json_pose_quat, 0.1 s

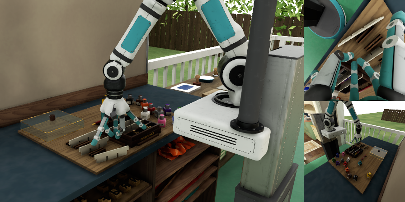R 417 214 83, 2 -3 -100, 98 -21 2, 13, tips 0 -15 147, 111 -36 131, 9 12 147, -9 12 147, -110 -35 132. Base. Camera -302 942 560, 57 -76 -32, -79 -61 4
{"arm": {"position": [0.417, 0.214, 0.083], "rotation": [0.017, 0.778, 0.628, -0.003], "gripper": 0.013, "thumb": [0.000, -0.015, 0.147], "index": [0.111, -0.036, 0.131], "middle": [0.009, 0.012, 0.147], "ring": [-0.009, 0.012, 0.147], "little": [-0.110, -0.035, 0.132]}, "base": [0.000, 0.000, 0.000]}

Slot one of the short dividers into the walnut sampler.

{"arm": {"position": [0.393, 0.251, 0.082], "rotation": [0.013, 0.793, 0.608, -0.012], "index": [0.114, -0.037, 0.128], "middle": [0.009, 0.012, 0.146], "ring": [-0.010, 0.012, 0.147], "little": [-0.114, -0.037, 0.128]}}
